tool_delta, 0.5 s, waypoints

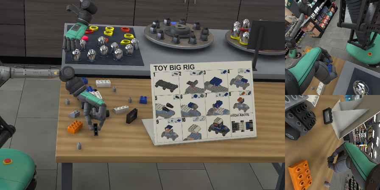R -96 925 1511, 9 85 -51, 99 -1 16, 4, tips 15 33 125, 16 60 126, 7 44 68, -10 41 60, -21 40 55. L -255 847 2020, -1 100 1, 52 -1 85, 5, tips 18 -32 106, 18 -61 108, 7 -43 74, -10 -41 66, -22 -39 60. Base. Camera 969, 4 46 89, 100 -8 0

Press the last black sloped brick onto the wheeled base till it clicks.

R504502484505540514496t501505498i501494498m500500500r500500500l500500500 L500500500500500500499t500500500i500501500m500500500r500500499l500500500
